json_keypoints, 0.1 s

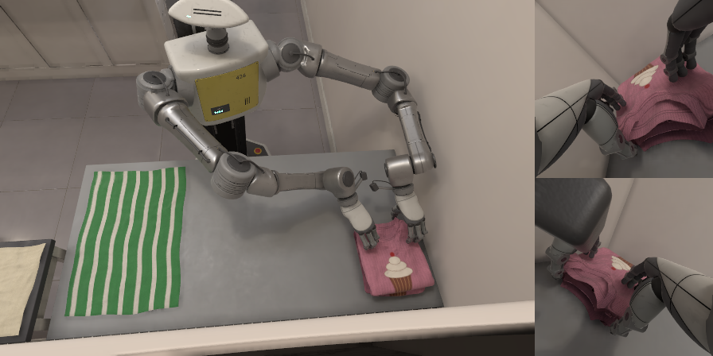R 712 253 867, 26 19 -95, 97 -1 26, 79, tips 11 4 134, 25 99 136, 7 98 136, -11 99 131. L 756 383 866, 26 6 -96, -96 5 -26, 78, tips 11 -3 134, 25 -98 135, 6 -98 135, -12 -99 131. Base. Camera 822 -193 1844, -40 21 -89, 41 91 3
{"right": {"points": [681.7, 230.4, 980.6, 664.8, 253.9, 854.1, 760.2, 252.9, 879.7], "thumb": [10.8, 3.6, 134.3], "index": [24.9, 98.6, 135.5], "middle": [6.7, 98.4, 135.6], "ring": [-11.2, 99.2, 131.4]}, "left": {"points": [724.5, 375.8, 981.8, 708.8, 384.9, 853.4, 803.7, 380.4, 879.3], "thumb": [10.9, -3.5, 134.1], "index": [24.6, -98.0, 135.4], "middle": [6.3, -98.2, 135.3], "ring": [-11.7, -99.0, 131.2]}, "base": [0.0, 0.0, 0.000]}

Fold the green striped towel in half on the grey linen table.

{"right": {"points": [671.1, 230.2, 991.7, 654.3, 253.6, 865.3, 749.3, 252.7, 890.7], "thumb": [10.7, 3.7, 134.3], "index": [24.8, 98.8, 135.5], "middle": [6.7, 97.9, 135.6], "ring": [-11.2, 99.4, 131.4]}, "left": {"points": [713.2, 376.9, 991.5, 697.3, 385.9, 863.1, 792.2, 381.4, 888.8], "thumb": [10.7, -4.0, 134.0], "index": [24.6, -98.3, 135.3], "middle": [6.3, -98.4, 135.4], "ring": [-11.6, -98.6, 131.1]}}
